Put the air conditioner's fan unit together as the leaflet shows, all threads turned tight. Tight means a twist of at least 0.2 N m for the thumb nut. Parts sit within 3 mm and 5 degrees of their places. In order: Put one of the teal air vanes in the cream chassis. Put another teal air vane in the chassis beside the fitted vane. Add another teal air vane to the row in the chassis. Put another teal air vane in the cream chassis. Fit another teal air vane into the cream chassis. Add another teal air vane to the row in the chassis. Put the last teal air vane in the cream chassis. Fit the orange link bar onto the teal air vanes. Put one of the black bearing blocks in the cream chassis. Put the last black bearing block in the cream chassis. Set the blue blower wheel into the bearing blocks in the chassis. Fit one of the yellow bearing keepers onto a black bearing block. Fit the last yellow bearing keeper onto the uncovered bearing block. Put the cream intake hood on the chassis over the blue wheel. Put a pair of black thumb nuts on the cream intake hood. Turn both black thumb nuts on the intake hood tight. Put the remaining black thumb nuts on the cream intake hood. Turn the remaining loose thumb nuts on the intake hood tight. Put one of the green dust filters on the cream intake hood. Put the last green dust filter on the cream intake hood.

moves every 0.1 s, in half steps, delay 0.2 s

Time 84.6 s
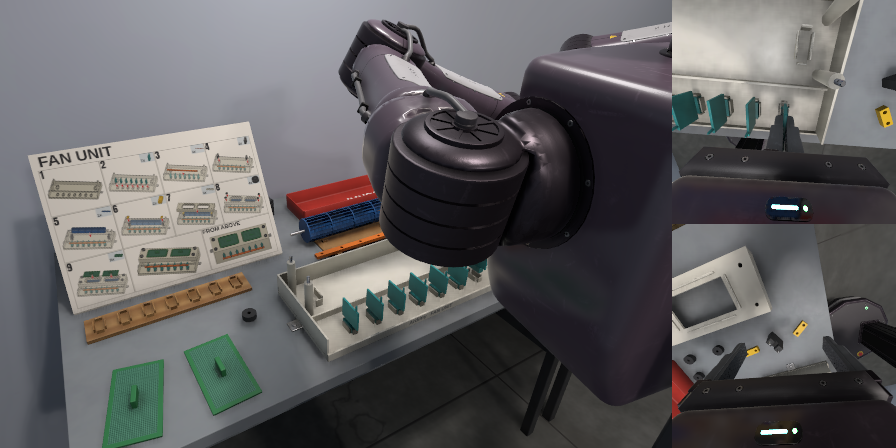C530 R614612470500600500529500404110e666516425 L572630435500600500587501550003e514529400

hold
L497498497
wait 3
L499502496
L499508496
L500510497
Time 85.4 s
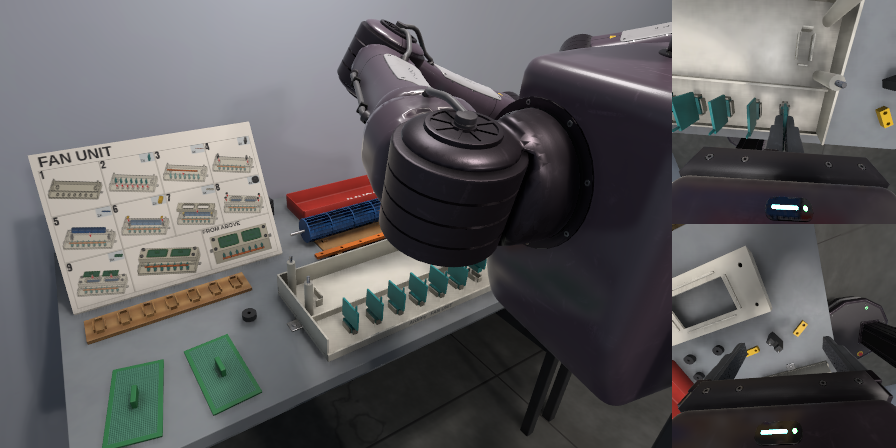C530 R614612470500600500529500404110e666516425 L571630435500600500586501550003e514529400

L500508497502500499500
L499508498
L497508497
L500510497
L499510498
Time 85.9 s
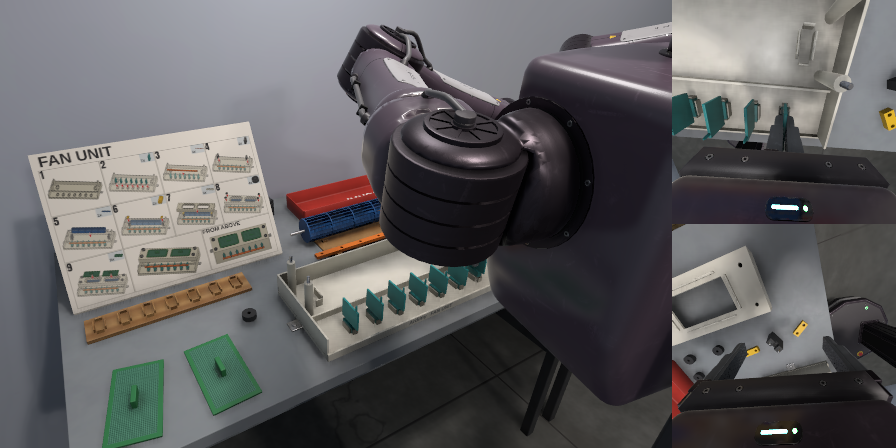C530 R614612470500600500529500404110e666516425 L571633435500600500587500550003e514531401

L499508498
L497508497
hold
hold
L497502497500500500513
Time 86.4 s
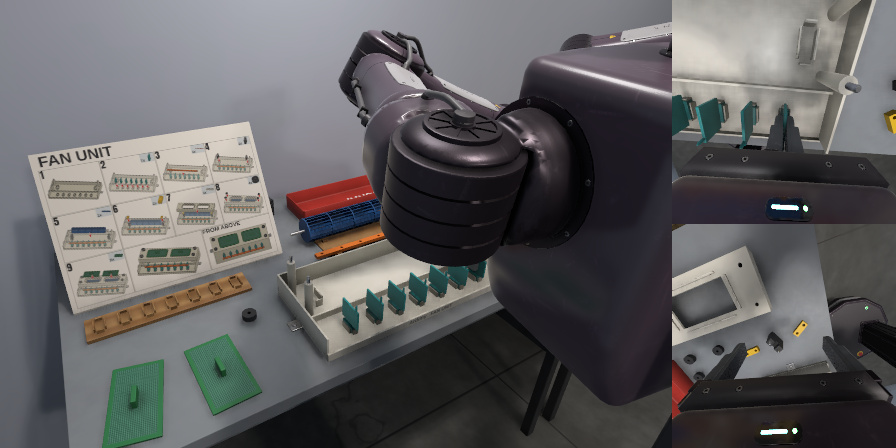C530 R614612470500600500529500404110e666516425 L571636435500600500586500550003e514533401

hold
hold
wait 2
L500498497
hold
hold
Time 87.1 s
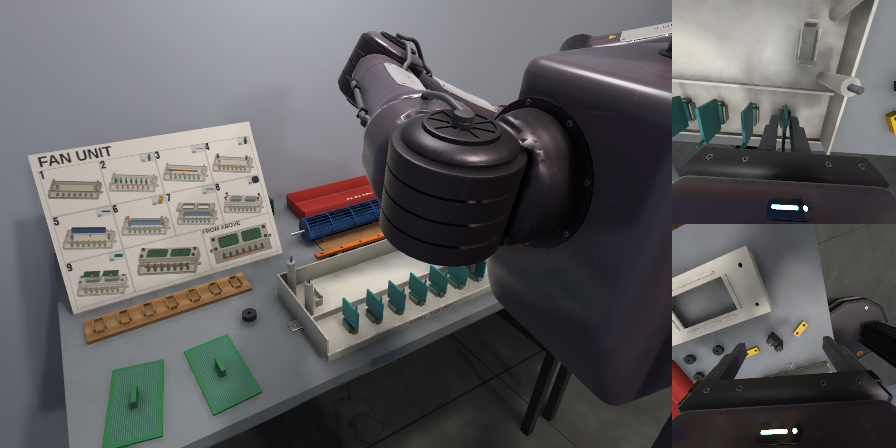C530 R614612470500600500529500404110e666516425 L571636435500600500586500550016e514533401

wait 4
L500494497
L500478497
L496458498500500500518
L489436502500506500500
L477428510500518500500
L448456529500544500500
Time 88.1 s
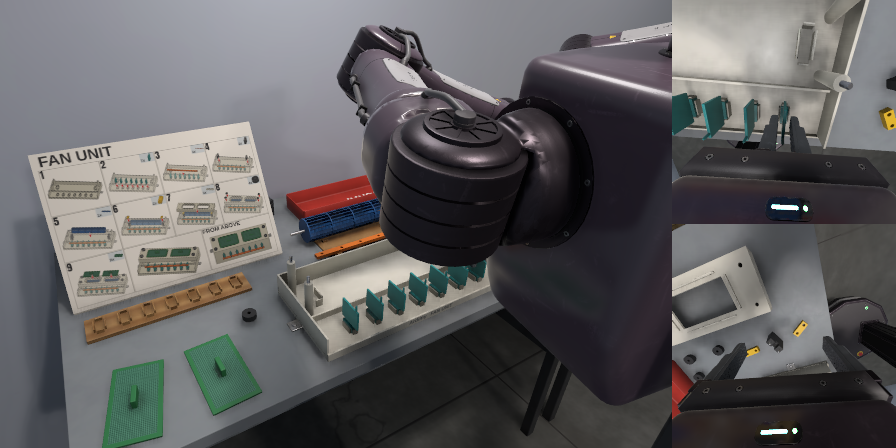C530 R614612470500600500529500404110e666516425 L571631435500600500586500550016e513530400

L422490544500568500500
L408506553500578500500e482478492
L407510554500580500500e491478492
L408508553500580500500
L408506553500580500500e490500498
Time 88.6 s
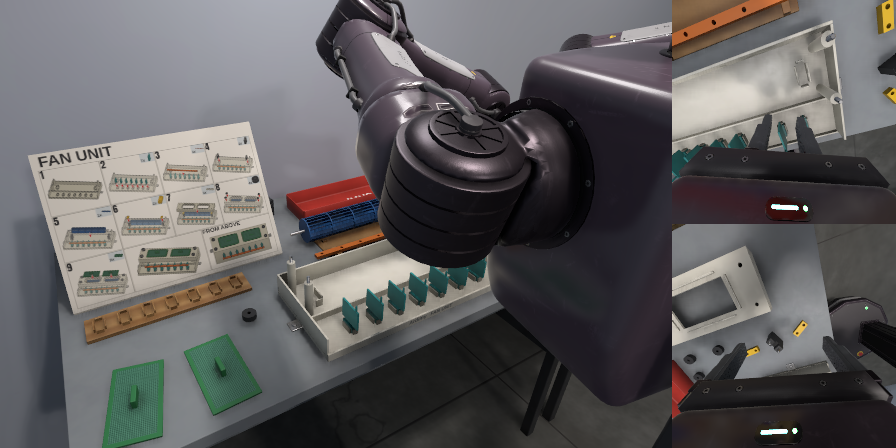C530 R613612470500600500529500404110e666516425 L555623445500600500600500506034e507520398

L410506552502580499500e484522503
L408512550502580499500e484540506
L413522549500574500500e494548508
L425530541500566500500e505556512
L457536524501542502500e509552511
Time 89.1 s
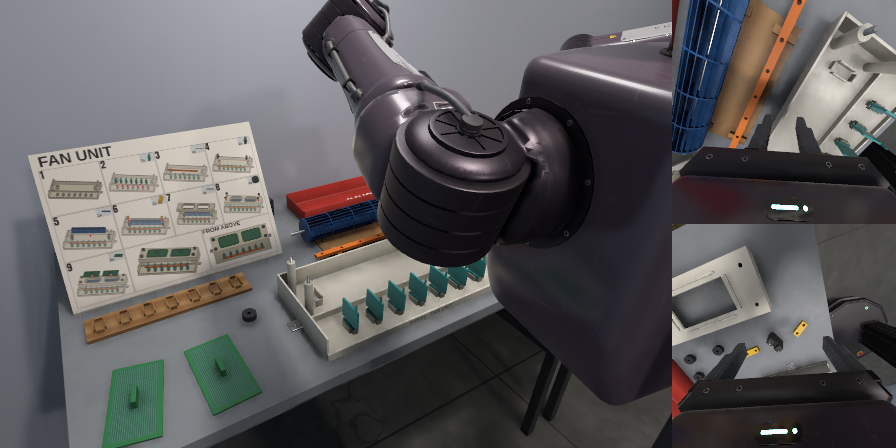C530 R614612470500600500529500404110e667516425 L530626460500600500576500435034e502522397

L481536506501518502500e509548508
L493520498
L497506497
hold
hold
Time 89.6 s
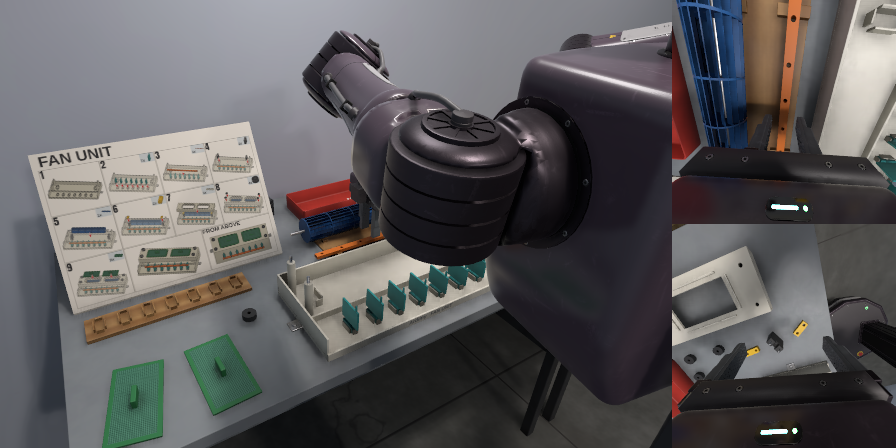C530 R614612470500600500529500404110e667516425 L519634467500600500551500414034e503533399

hold
hold
hold
L500498494
hold
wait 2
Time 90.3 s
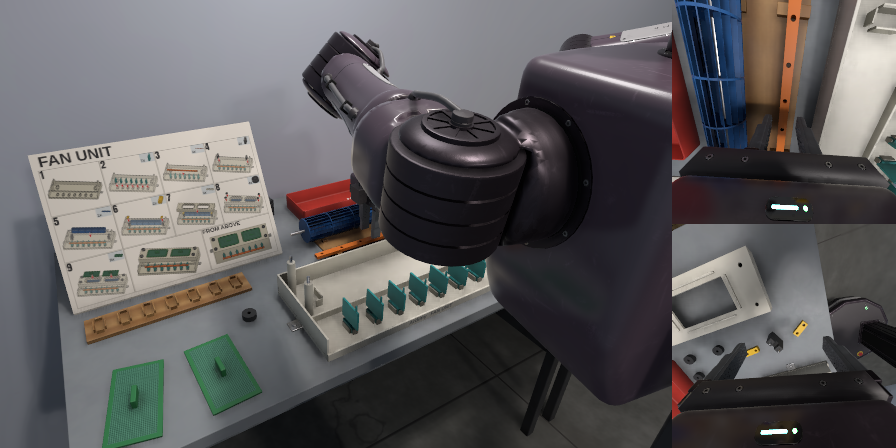C530 R614612470500600500529500404110e667516425 L519634467500600500551500414034e503533399

L499512498
L500524500e515538505
L502530499
L499528496
L499514496
hold
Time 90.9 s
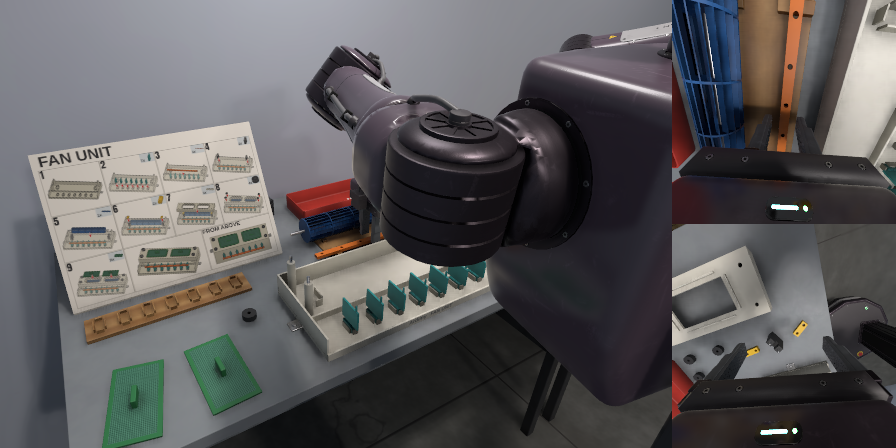C530 R614612470500600500529500404110e667516425 L520639467500600500551500414034e504538399

L499498496
L499500496500502500466
hold
hold
hold
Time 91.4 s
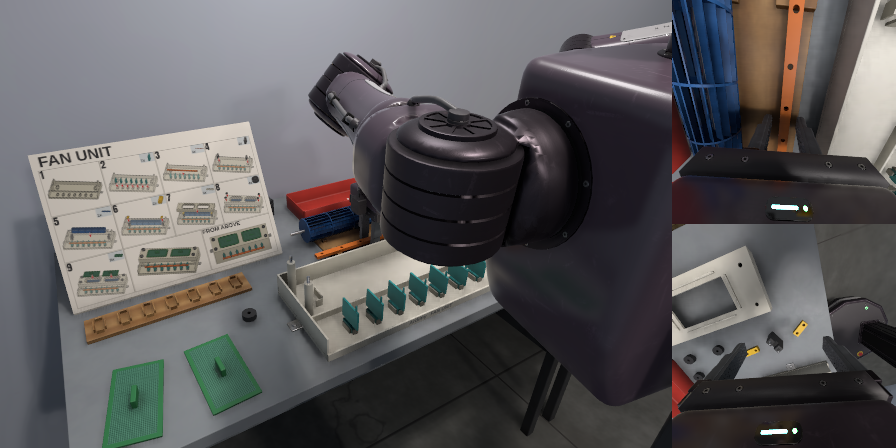C530 R614612470500600500529500404110e667516425 L520641467500600500550500413034e504540399

hold
hold
hold
hold
R496500498500518500460 L499478493
R493504498500540500460 L502454487
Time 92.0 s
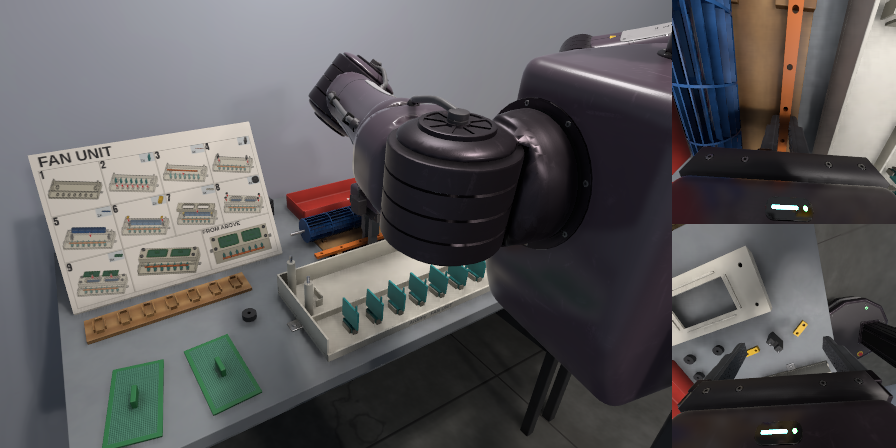C530 R614612470500600500529500404110e667516425 L520641467500600500550500413013e505540399

R489510499500562500460 L505432472
R486514499500582500500 L509418455
R484514500500592500460 L513412444
R483514502502594499460e483514514 L515418434
R483514502502594499460e485512513 L520446419
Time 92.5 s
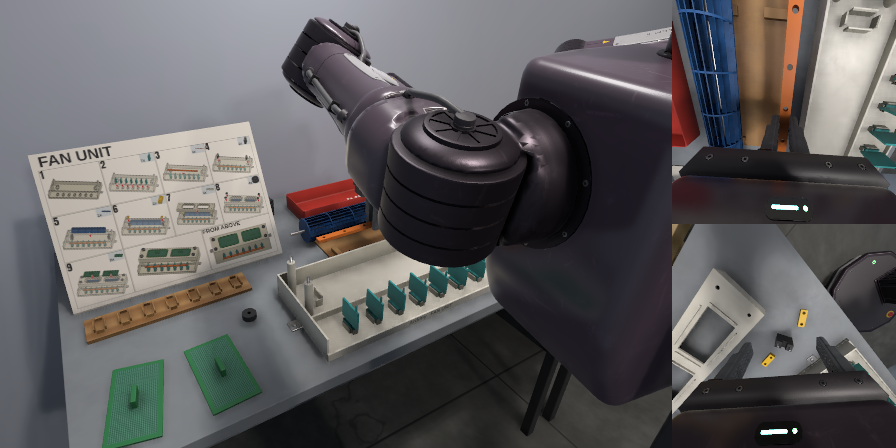C530 R611615471500600499475499403085e665519427 L521625461500600500550501413013e496529396

R483514502501594502466e485516513 L525478404
R484516500500596500500 L527496397
R484516500500596500500 L528500394
R483516502500596500500 L528504394
R483514502500594500500 L527508397
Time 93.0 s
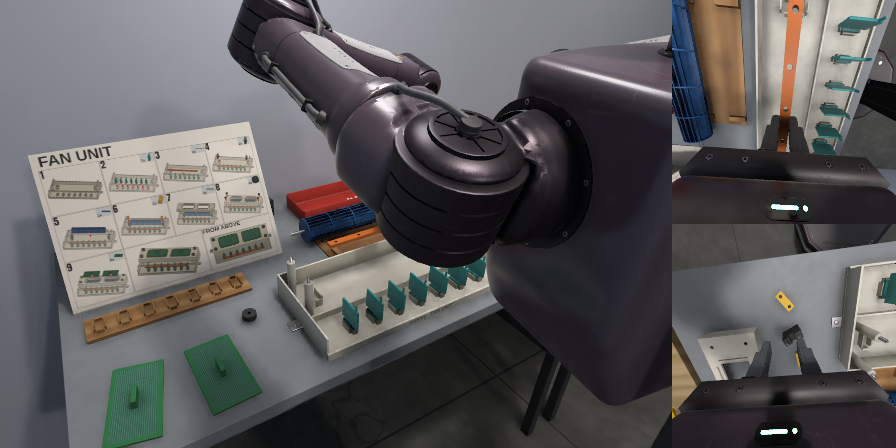C530 R607620472500600500408500460036e662524430 L528616437500600500550501413013e482519387

R484514503502592499500e479516513 L527514400
R486514502502586499500e481514511 L525520410
R489514499500566500500e488512508 L516530439
R492512499501544502500e490512506 L506534471
R494506500500522500500 L502522490
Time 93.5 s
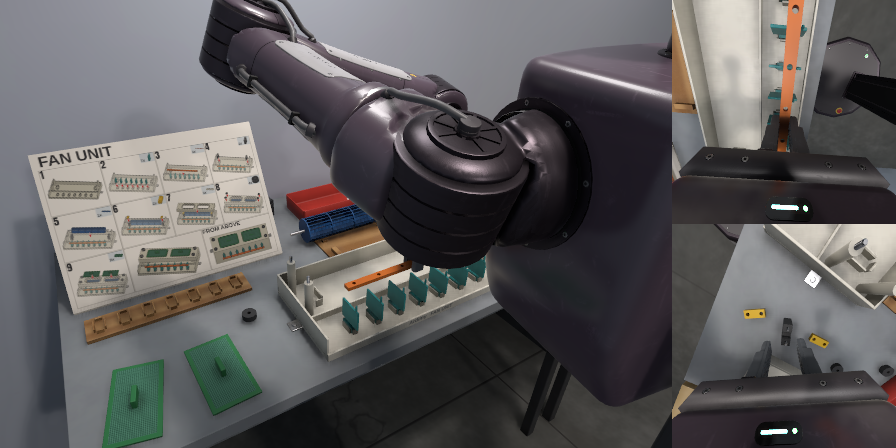C530 R602624473500600500409500542036e659529432 L535620411500600500550500413013e475521382

R499500498
hold
hold
hold
hold
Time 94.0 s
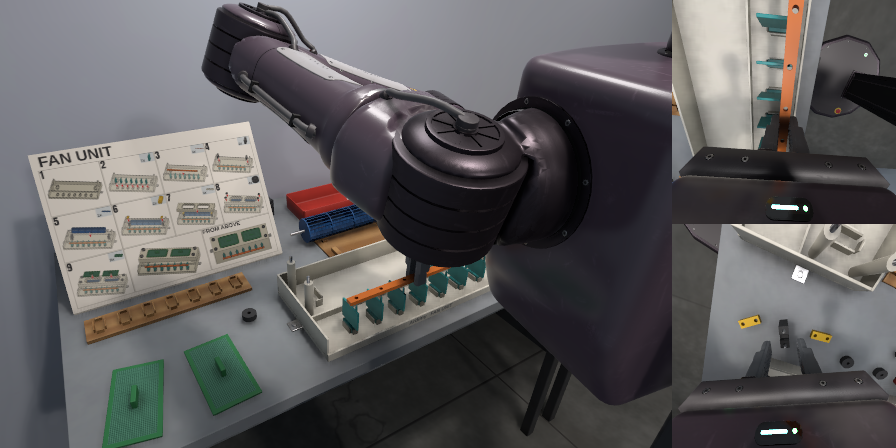C530 R602626473500600500417500555036e658531433 L536624409500600500550500413013e475523383

hold
L497500500
hold
hold
hold
L500500497
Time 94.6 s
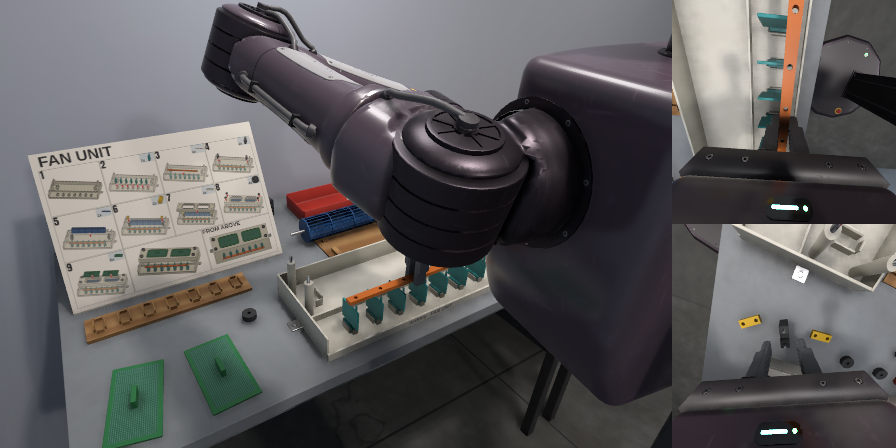C530 R602626473500600500416500555036e658530433 L536624409500600500550500413013e475523383

L502504499
L502508499
L500510497
L500510497
L500510497
L500510497
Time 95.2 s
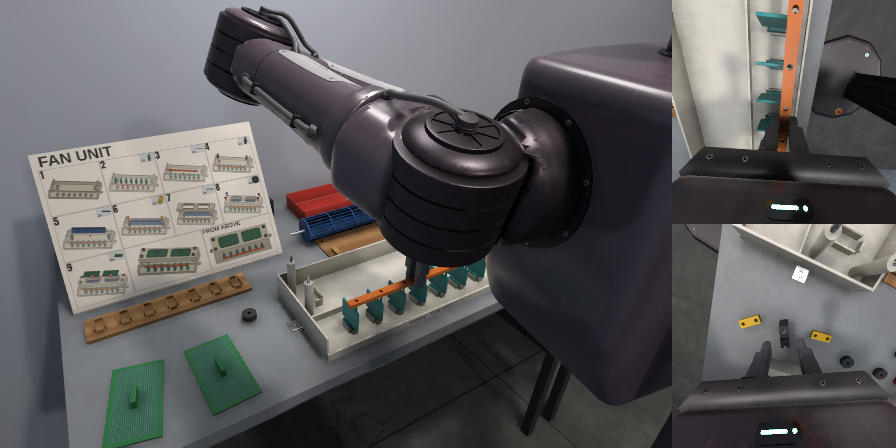C530 R602626473500600500416500555036e658530433 L536626409500600500550500413013e475524383

L500510497
L499510498
L497510497
L499508496
hold
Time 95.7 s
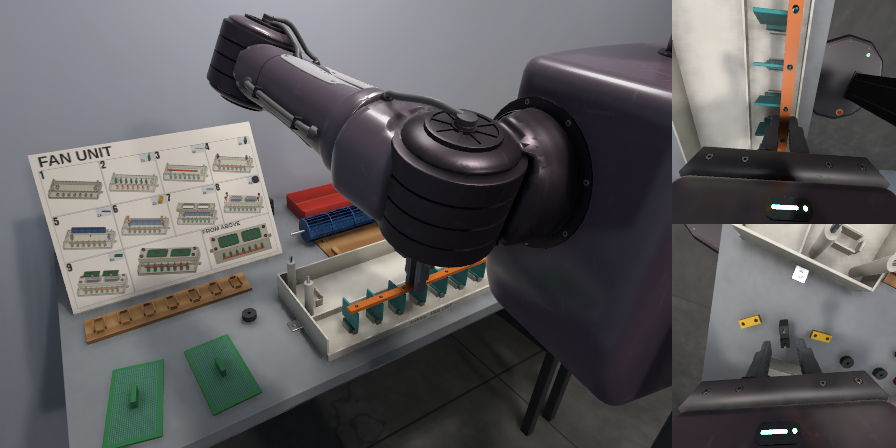C530 R602626473500600500416500555036e658530433 L536629409500600500550500413013e475526384

hold
L499498498
hold
hold
hold
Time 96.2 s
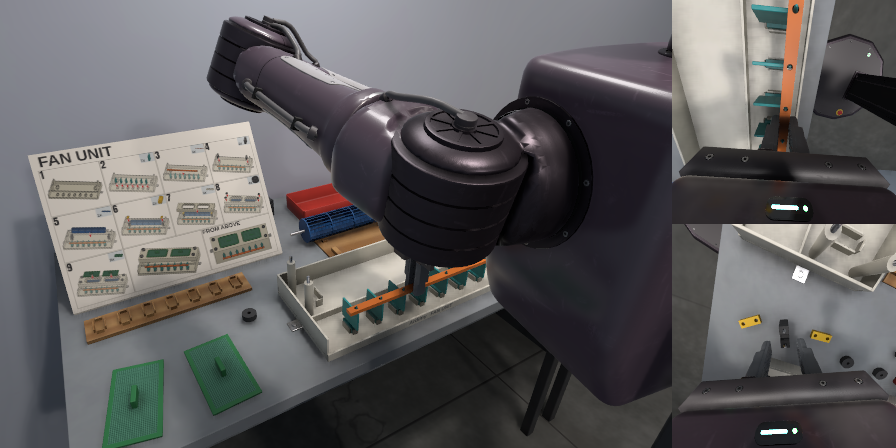C530 R602626473500600500416500555036e658530433 L536630409500600500550500413013e475527384

R497512497 L500500497500500500511
R497528497
R499538498
R500540500503500500500
R499538498
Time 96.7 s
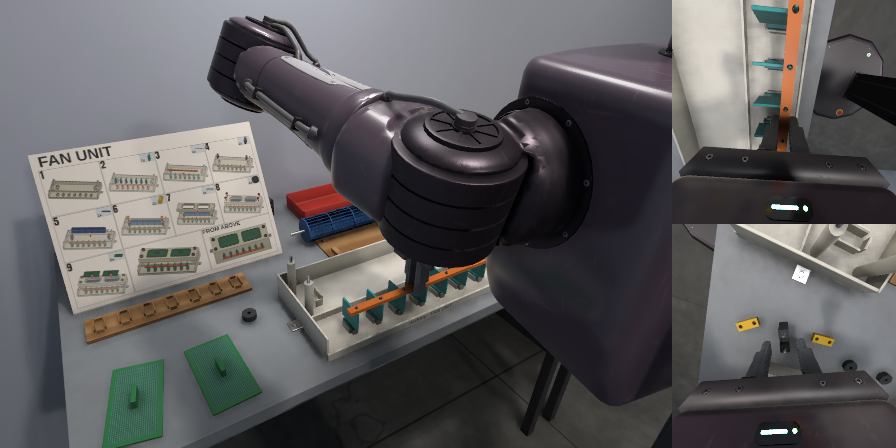C530 R602630473500600500416500555036e658532433 L536630409500600500550500413021e475527384

R499530496
R500516497500500500500
hold
hold
R497496497500500500464
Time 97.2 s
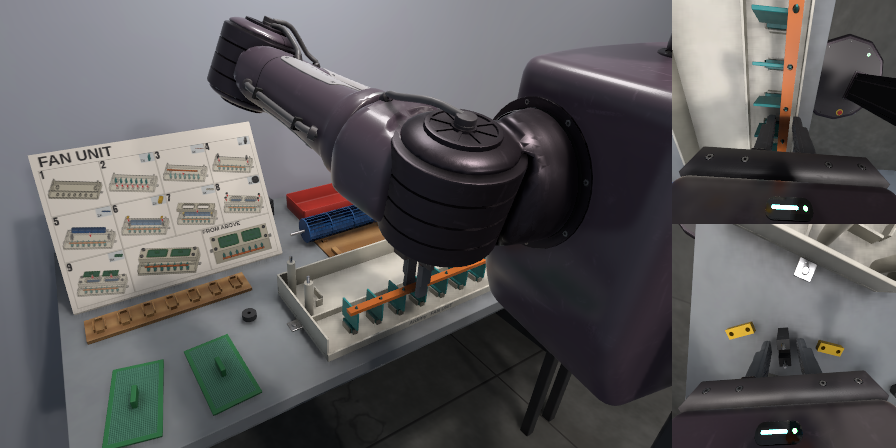C530 R602638473500600500417500555036e656536434 L536630409500600500550500413024e476527384

hold
hold
hold
hold
R500498497
hold
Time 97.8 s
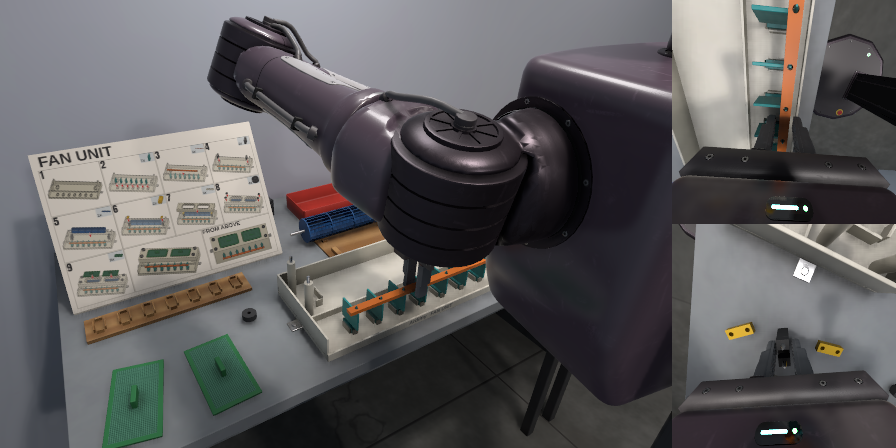C530 R601638473500600500416500555016e656536434 L536630409500600500550500413024e476527385

hold
R500480497 L500480497
R500456497 L500458497
R499432498 L497434497
R499418496 L497422497
R499430496e502466496 L499432496e501450483
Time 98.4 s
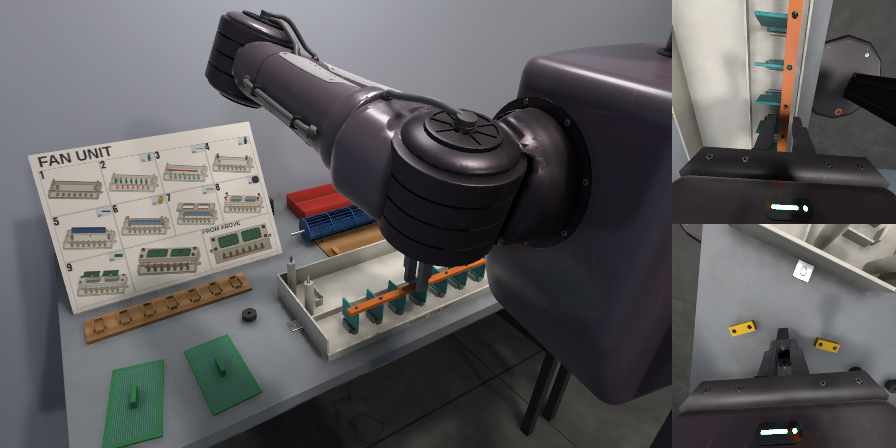C530 R602634473500600500416500555015e657534434 L536626409500600500550500413024e475525384

R500452497e495468497 L500454497e508450488
R499474498e493482501 L499478498e508472493
Re494496502
L499500498
hold
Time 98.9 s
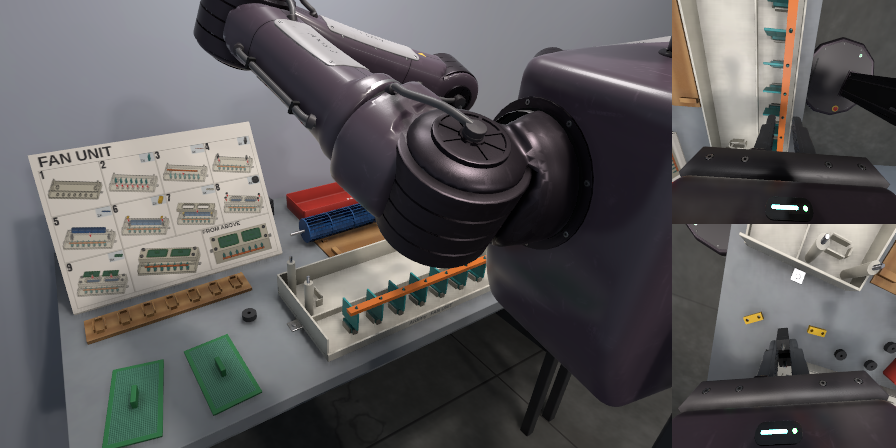C530 R602619473500600500417500555015e659527432 L536611409500600500550500413024e475513379

hold
B505496497
B513489493
B523481488
B531475484
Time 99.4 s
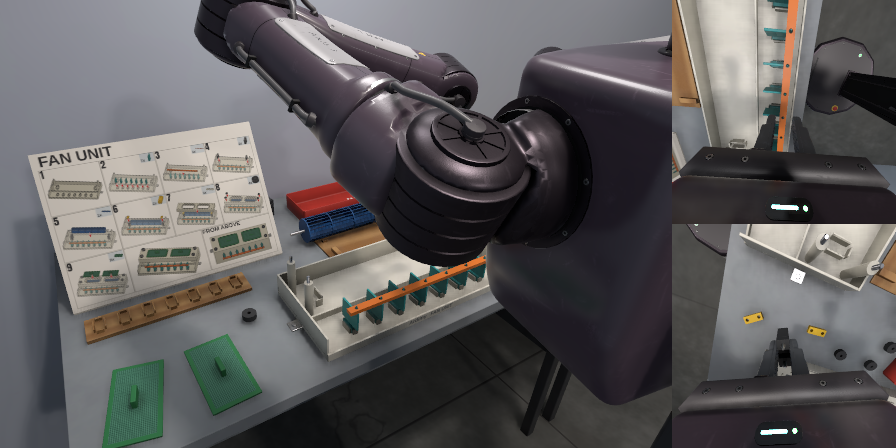C530 R602618473500600500417500555015e660527433 L536611410500600500550500413024e475513381

B537469480
B542466478
B544464477
B544463476
B542464477
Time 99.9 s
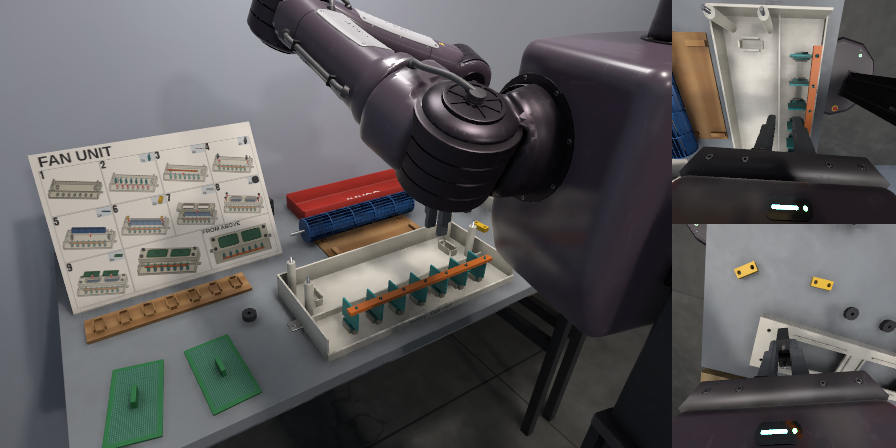C530 R619619494500600500420500561015e674527449 L550611435500600499544500410024e487513409

B538468479
B533472482
B527478486
B519485491
B509493495
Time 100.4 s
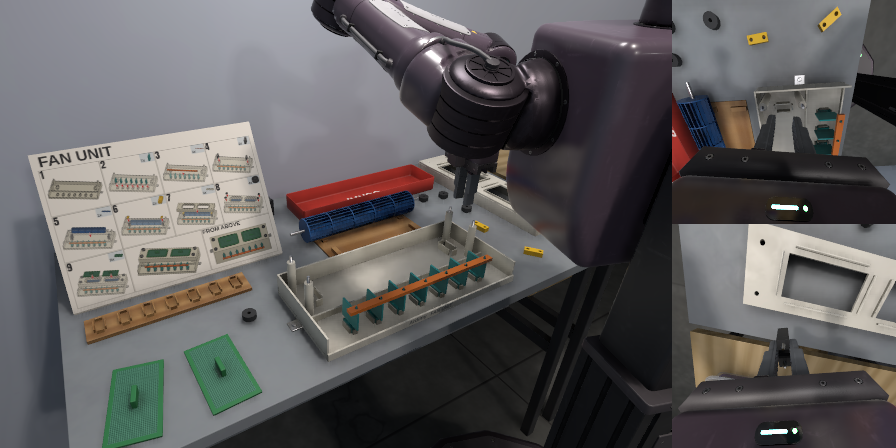C530 R644619517500600500426500567015e694527467 L570611464499600499536500407024e504513443

hold
hold
hold
hold
hold
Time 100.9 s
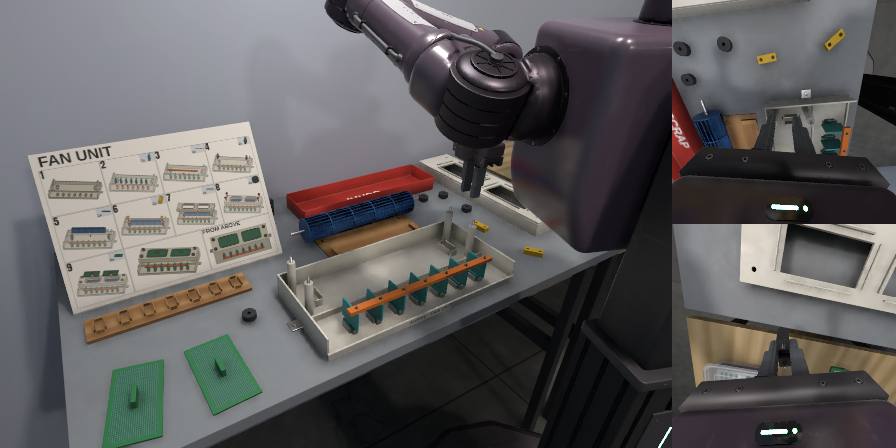C530 R649618521500600500427500568015e699527471 L573611469500600500535500406024e508513451

hold
hold
hold
R481496485500494500500 L486500501500482500506
R463494472500486500500e482486509 L471502507500460500500
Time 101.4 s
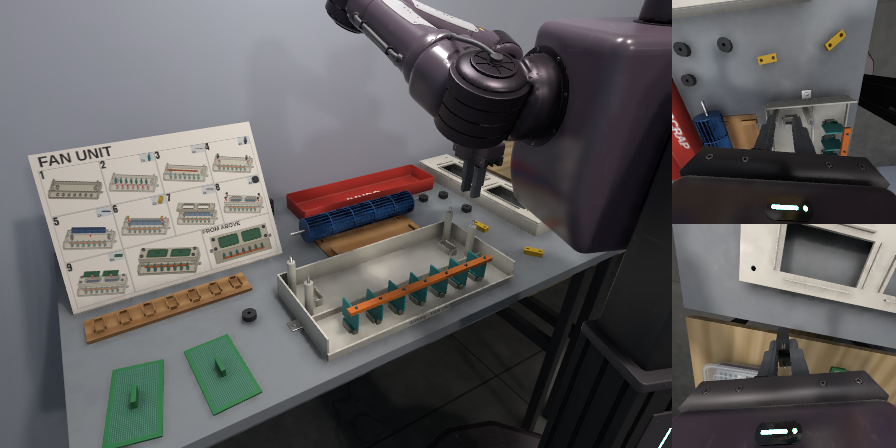C530 R649619522500600500427500568015e699527471 L574611470500600500535500406024e509513451

R442492457500476500500e475474511 L453506513500434500500
R425488446500468500500 L440508516500416500500
R417488440500466500500 L435508516502406501500e458514473
R414488437500464500500 L434506518502404501500e466498469
R416488436500464500500 L435506522502404501500e467500470
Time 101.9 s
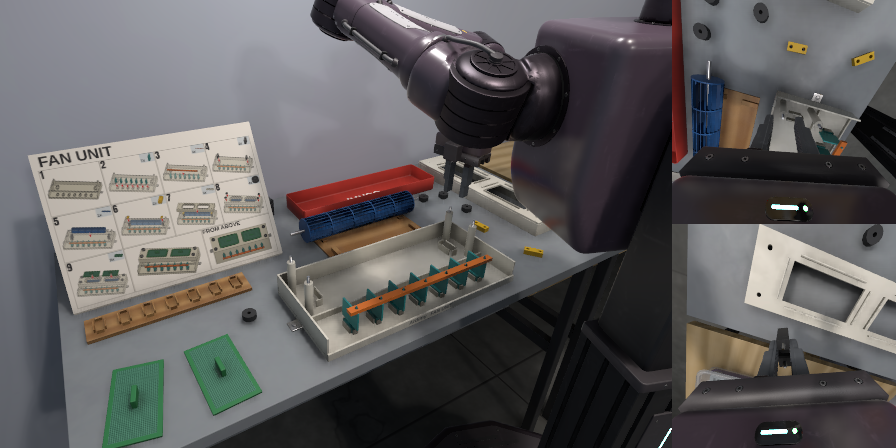C530 R638617513500600500416500555015e695523473 L565612473500600499573499432030e501516447

R417488437500464500500 L435506522502404501500e468512473
R417490437500464500500 L435508519500402500500e466520472
R414490437500464500500e428478518 L435508519500402500500e469522475
R414488437499464502500e419466514 L435508519502404501500e473522476
R419488438500466500500e419474511 L435506519502404501500e478516477
